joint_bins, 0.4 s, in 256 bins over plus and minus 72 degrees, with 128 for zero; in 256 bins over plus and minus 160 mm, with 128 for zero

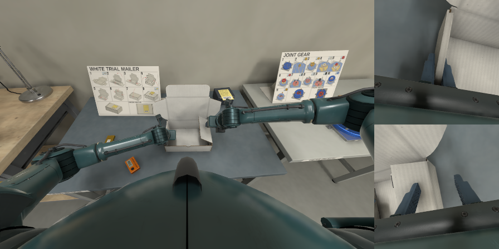R joints 83 38 -114 106 40 -55 92, 516 -138 109, 54 8 -84, 1 -100 -8, 64. L joints 44 30 -78 95 14 -68 75, 512 110 31, 60 1 -80, 2 -100 0, 9. Torso joints 478. Base. Head 0 50. Camera 105 0 601, 64 0 -76, 0 -100 0

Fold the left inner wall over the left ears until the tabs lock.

117 123 130 120 118 138 137 109 128 128 128 128 128 128 128 14 128 128 128 128 128 128
